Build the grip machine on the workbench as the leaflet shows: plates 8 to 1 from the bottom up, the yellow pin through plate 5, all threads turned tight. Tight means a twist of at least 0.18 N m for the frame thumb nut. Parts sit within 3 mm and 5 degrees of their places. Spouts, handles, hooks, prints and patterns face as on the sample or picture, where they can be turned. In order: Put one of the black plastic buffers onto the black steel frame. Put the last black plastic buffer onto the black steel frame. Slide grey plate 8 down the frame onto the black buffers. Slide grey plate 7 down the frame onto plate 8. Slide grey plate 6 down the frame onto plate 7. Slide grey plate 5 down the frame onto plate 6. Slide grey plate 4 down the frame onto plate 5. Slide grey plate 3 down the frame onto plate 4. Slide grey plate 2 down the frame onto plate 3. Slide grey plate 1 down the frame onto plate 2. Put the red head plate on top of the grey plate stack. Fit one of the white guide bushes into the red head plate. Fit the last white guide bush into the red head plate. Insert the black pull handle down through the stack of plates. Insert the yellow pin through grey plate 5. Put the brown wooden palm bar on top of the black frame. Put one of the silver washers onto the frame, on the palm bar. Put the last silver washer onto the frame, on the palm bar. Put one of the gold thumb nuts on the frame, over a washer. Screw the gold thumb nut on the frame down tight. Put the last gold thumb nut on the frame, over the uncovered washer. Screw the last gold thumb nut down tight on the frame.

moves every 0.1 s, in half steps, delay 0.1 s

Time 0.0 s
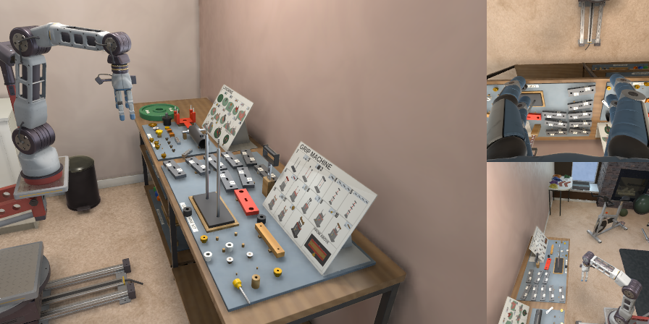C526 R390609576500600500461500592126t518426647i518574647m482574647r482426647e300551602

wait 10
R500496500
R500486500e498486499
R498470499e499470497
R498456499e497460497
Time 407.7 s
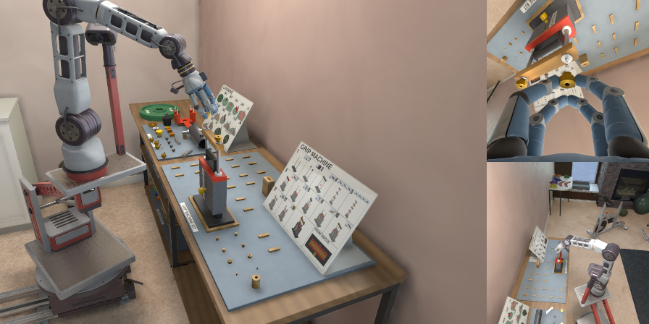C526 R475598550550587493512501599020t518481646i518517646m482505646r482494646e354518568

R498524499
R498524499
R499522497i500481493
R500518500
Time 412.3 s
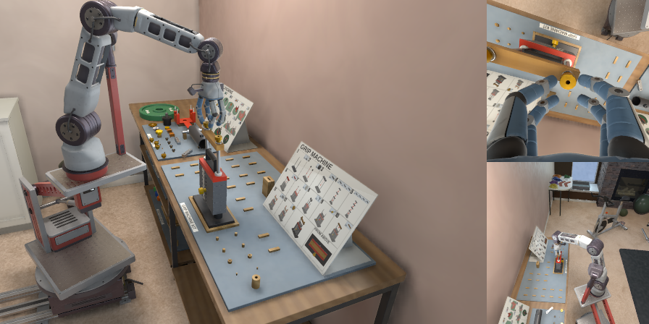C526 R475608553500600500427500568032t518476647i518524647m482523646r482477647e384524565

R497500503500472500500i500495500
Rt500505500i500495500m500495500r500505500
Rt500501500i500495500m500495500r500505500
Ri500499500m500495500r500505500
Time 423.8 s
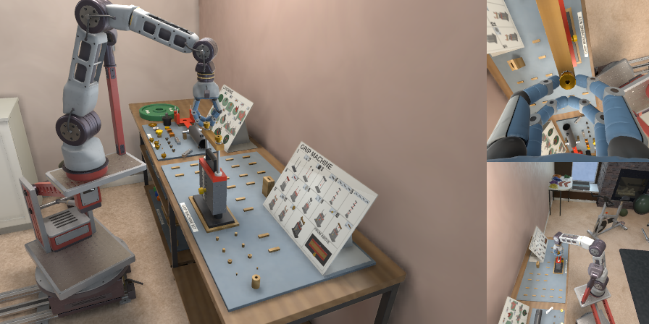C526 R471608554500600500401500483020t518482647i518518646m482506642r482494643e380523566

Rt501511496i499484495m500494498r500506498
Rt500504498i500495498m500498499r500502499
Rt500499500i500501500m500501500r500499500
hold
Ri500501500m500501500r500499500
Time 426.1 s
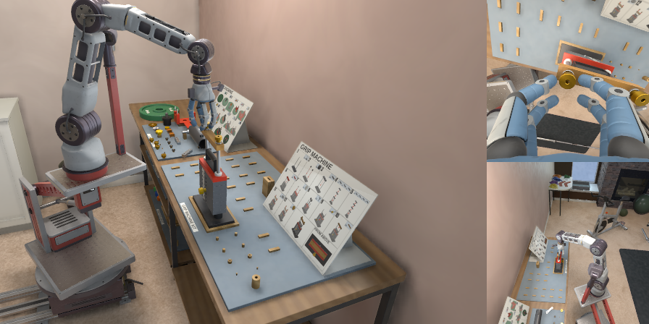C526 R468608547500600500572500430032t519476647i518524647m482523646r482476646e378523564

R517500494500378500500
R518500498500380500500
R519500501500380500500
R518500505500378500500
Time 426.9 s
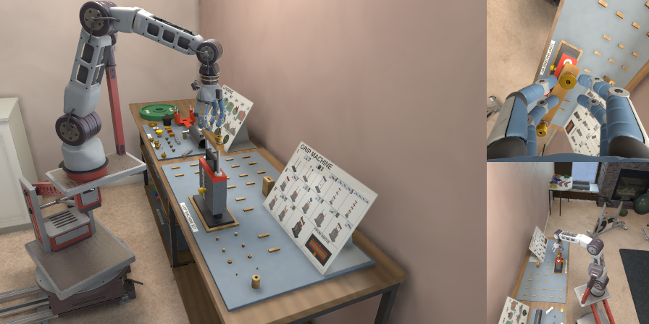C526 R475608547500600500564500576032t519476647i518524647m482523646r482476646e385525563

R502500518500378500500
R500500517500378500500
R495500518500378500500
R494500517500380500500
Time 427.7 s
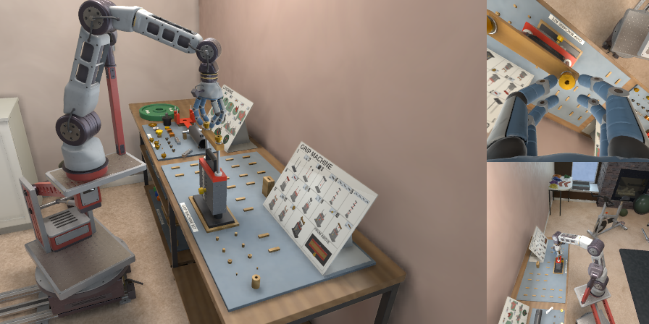C526 R473608554499600500410500544030t519478647i518523647m482523646r482477646e383524565

Rt500506500i500495500m500495500r500504500
R500500500500500500500t500501499i500494500m500495500r500505500
Rt500503499i500499500m500498500r500501500
Rt500508497i500492497m500493498r500507498
Rt500514495i500485493m500487494r500514494
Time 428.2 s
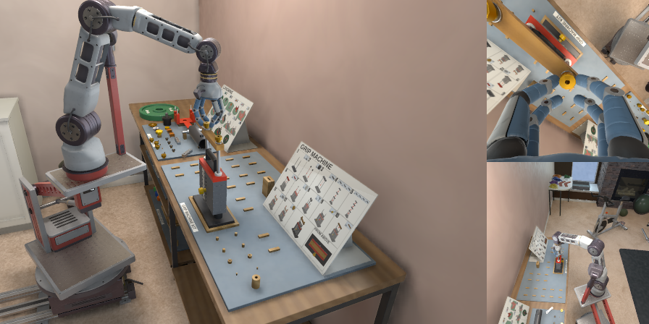C526 R473608554499600500408500540023t519481647i518519647m482517647r482483646e383524565

R501500498500508500500t500517493i500479491m500483492r500518492
R506500496500548500500
R510500491500594500500m500492497r500508497
R511500487500616500500t500516494
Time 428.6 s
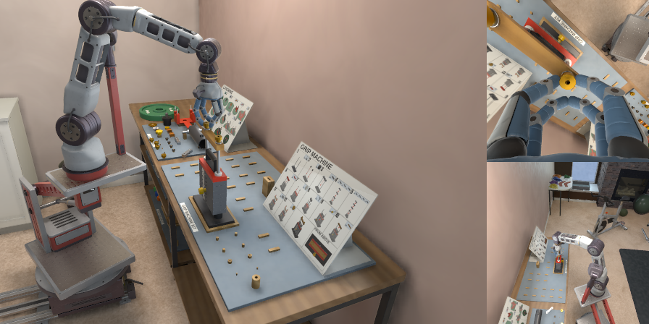C526 R474608554500600500414500552020t519482647i518518646m482506642r482494642e383524565

R508500484500622500500
R505500482500622500500
R503500482500622500500
R498500482499622502500
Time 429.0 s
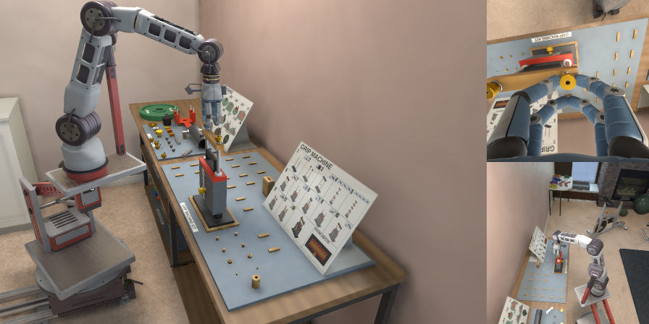C526 R476609551500600500483500599020t518483647i518518646m482506642r482494642e385525564

R494500483499622502500
R491500484500622500500
R488498487500622500500
R485498490500622500500
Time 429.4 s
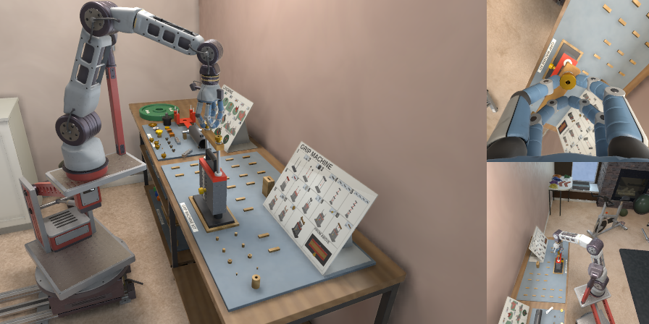C526 R475609547500600500565500576020t519483647i518518646m482506642r482494642e385525563

R483500494500622500500
R482500497500622500500
R482500502499622502500
R483500506499622502500
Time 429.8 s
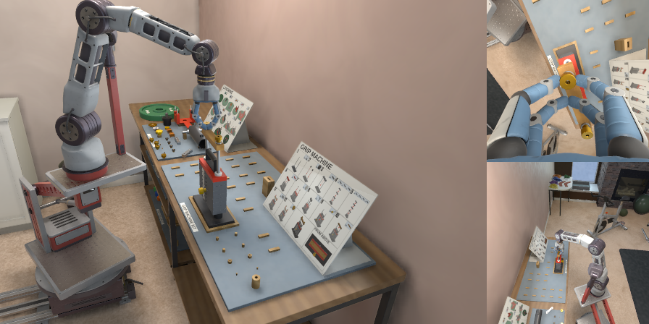C526 R471609545500600500600500499020t519483647i518518646m482506642r482494642e382524563

R484500509500620500500
R487500512500620500500
R488500515500622500500
R492500516500622500500
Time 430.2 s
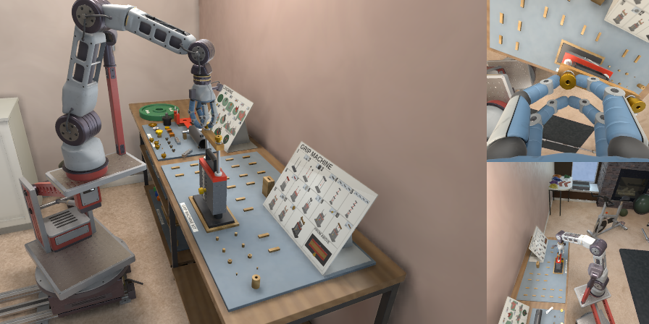C526 R468609547500600500564500423020t519483647i518518646m482506642r482494642e379523564

R495500518500622500500
R502500518500622500500
R504500517500622500500
R509500516500622500500
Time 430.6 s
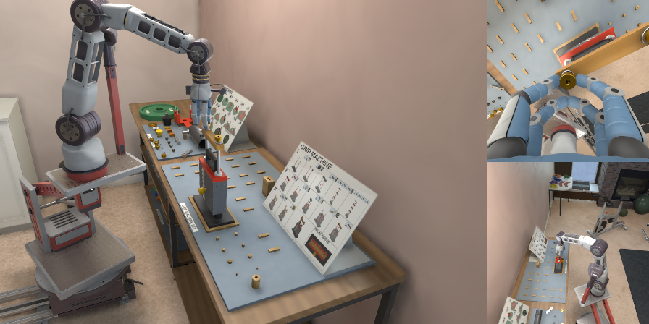C526 R467609551500600500481500402020t519483647i518518646m482506642r482494642e377522565

R512500513500622500500
R514500509500622500500
R514500508500614500500
R509500504500574500500
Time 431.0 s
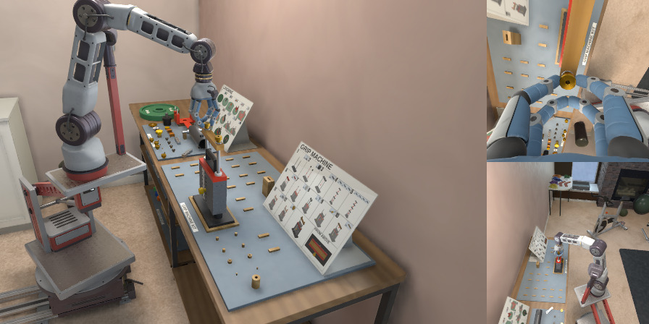C526 R469609554500600500412500452020t519483647i518518646m482506642r482494642e379523566

R504500501500530500500
hold
hold
Rt500511496i500485495m500495498r500505498
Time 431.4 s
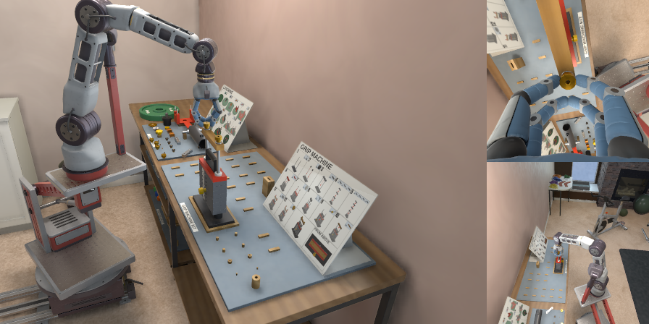C526 R471609554500600500402500483020t519483647i518518646m482506642r482494642e380523566

Rt500504498i500495498m500498499r500502499
Rt500499500i500501500m500501500r500499500
hold
Ri500501500m500501500r500499500
Rt500499500i500501500m500501500r500499500
Rt500497500i500503500m500503500r500497500
Rt500494500i500505500m500510502r500490502
Rm500512503r500488503
Rt500499500i500502500m500511503r500488503
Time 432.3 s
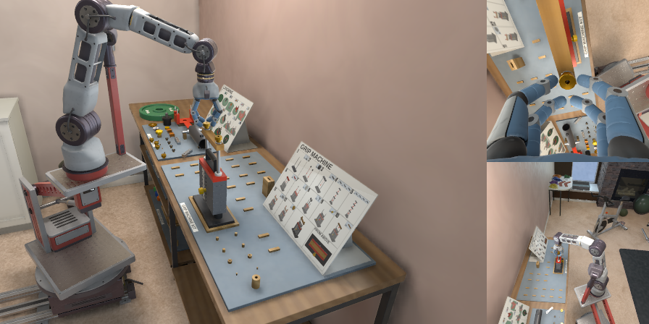C526 R471609554500600500402500483029t519478647i518522647m482511643r482490643e380523566

Rt500501499m500507502r500492502
Ri500499500m500504501
R498500499500492500500m500503501r500497501
R493500497500452500500
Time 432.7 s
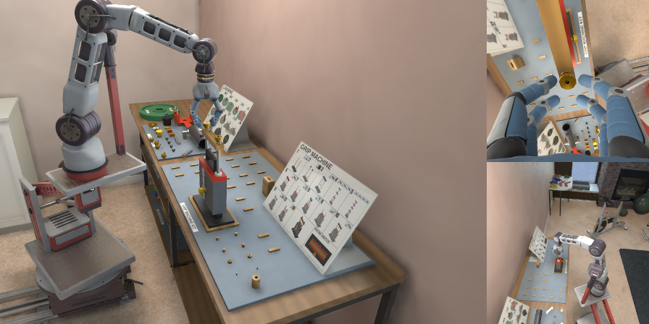C526 R471609554500600500402500482032t519476646i518524647m482522646r482478646e380523566

R488498493500408500500
R485498490500384500500
R485500488500378500500
R490500486500378500500
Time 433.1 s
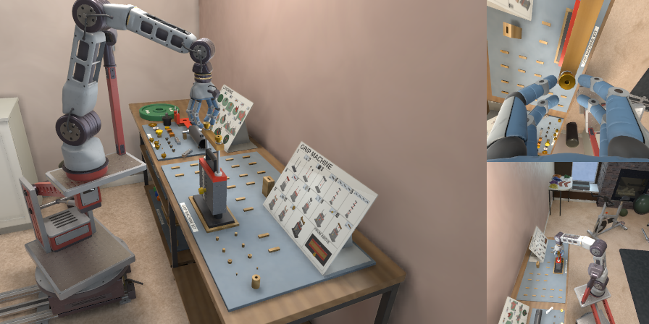C526 R468609553500600500433500426031t519476646i518524647m482523647r482477647e378523565

R494500483500378500500
R498500482500378500500
R501500481500378500500
R507502481500378500500
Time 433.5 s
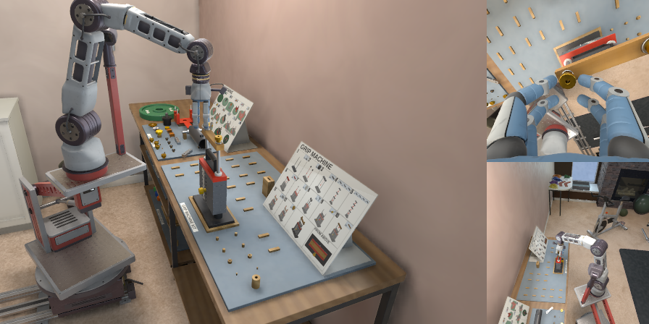C526 R467608549500600500514500401031t519476646i518524647m482523647r482477647e377522565

R508500484500378500500
R513500488500378500500
R514498490500378500500
R517500494500380500500
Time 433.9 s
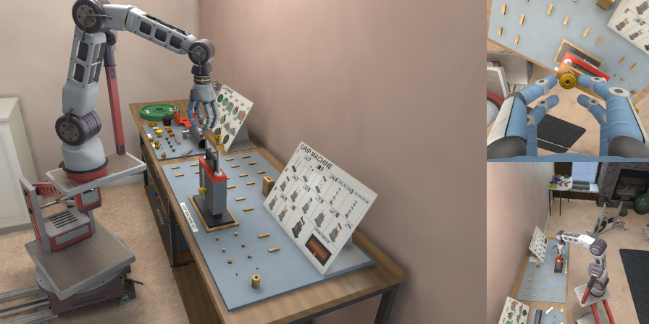C526 R469609546500600500585500448031t519476646i518524647m482523647r482477647e379523563

R519500496500380500500
R519502501500378500500
R518500505500378500500
R516500508500378500500
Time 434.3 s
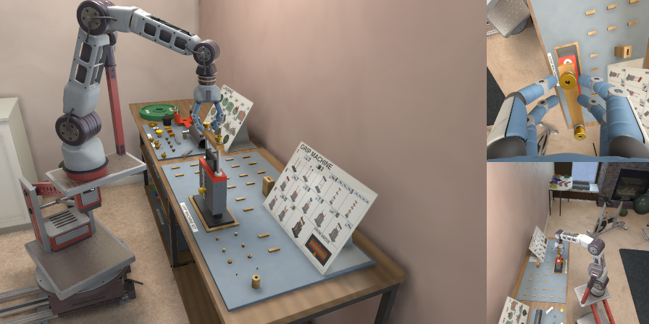C526 R473609546500600500595500532031t519476646i518524647m482523647r482477647e383524563

R515500512500378500500
R511500515500378500500
R507500515501378498500
R502500518500378500500
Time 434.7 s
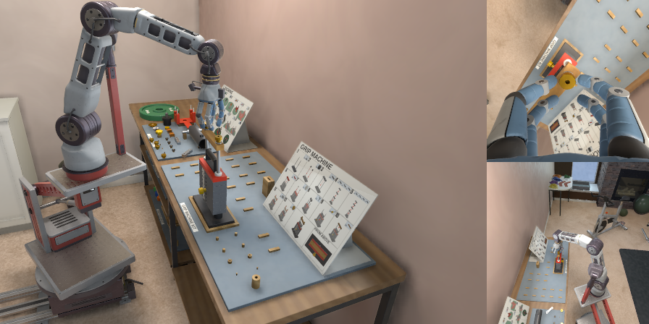C526 R476609548500600500536500593031t519476646i518524647m482523647r482477647e385525563

R499500519500380500500
R497500518500380500500
R492500516500378500500
R488498515500378500500
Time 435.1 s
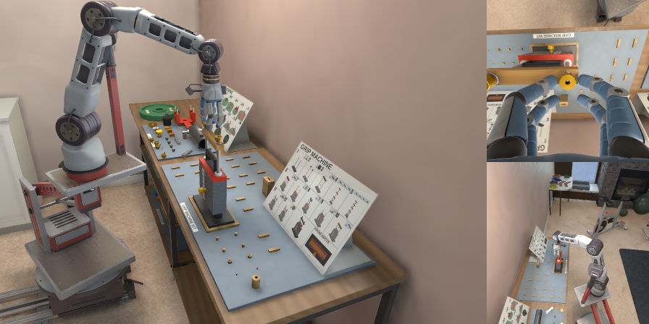C526 R475609552500600500452500587031t519476646i518524647m482523647r482477647e385525564

R488500510500386500500t500501500i500498500m500498500r500502500
R492502505500428500500t500504500i500495500m500494500r500505500
R497500503500472500500t500508500i500495500
Rt500504500i500495500m500494500r500506500
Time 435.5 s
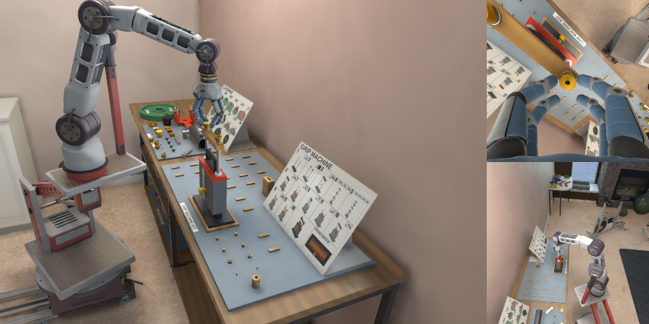C526 R473609554500600499409500540027t519479646i518521647m482520647r482479647e383524565

Ri500495500m500495500r500506500
Rt500503499i500495498m500495498r500505498
Rt500509497i500488495m500489495r500510495
Rt500514495i500481492m500483492r500516492
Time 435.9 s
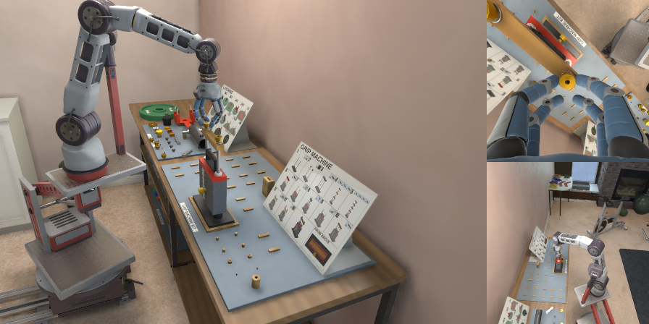C526 R473609554500600499408500540023t519480647i518519647m482514646r482486646e382524565

R501500498500508500500t500514494i500481492m500485493r500514493
R506500496500548500500t500515494i500480492m500490496r500510496
R512500492500592500500
R511500487500616500500
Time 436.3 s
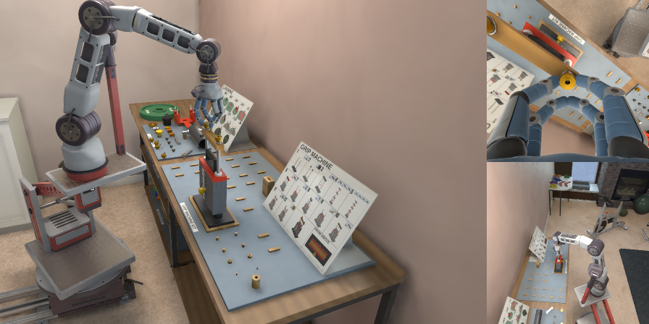C526 R474609553500600500420500559020t518482646i518518646m482505642r482494642e383524565

R510500485500622500500
R506500483500622500500
R503500482500622500500
R496500481500622500500
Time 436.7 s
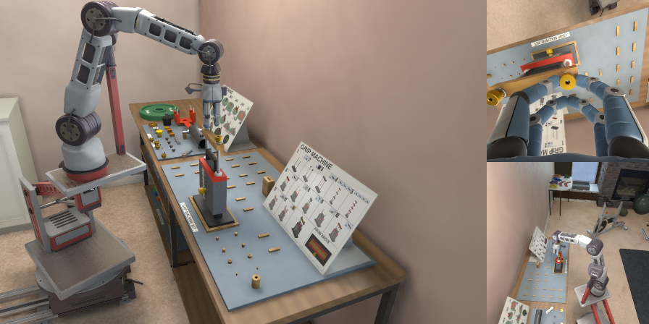C526 R476609550500600500493500600020t518482646i518518646m482505642r482494642e385525564

R494500483500622500500
R491498484500622500500
R488500487500622500500
R485500490500622500500
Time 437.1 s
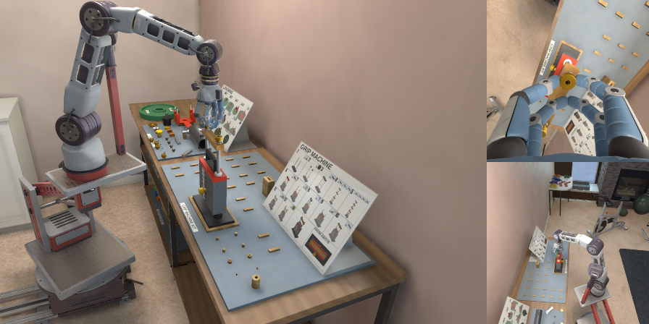C526 R475609547500600500565500576020t518482646i518518646m482505642r482494642e385525563

R483500494500622500500
R482500497500622500500
R480498501500622500500
R481500504500622500500
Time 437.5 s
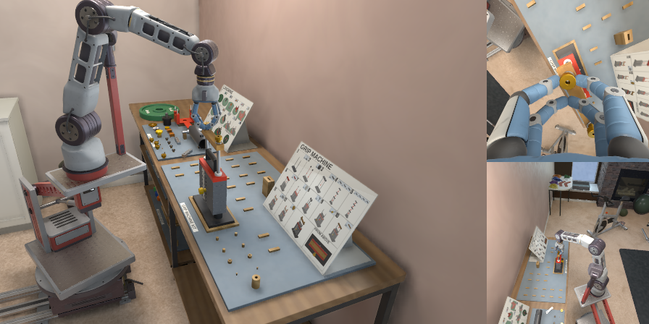C526 R471609546500600500599500488020t518482646i518518646m482505642r482494642e382524563

R484500509499622502500
R487500512499620502500
R490500515500620500500
R492500516500622500500
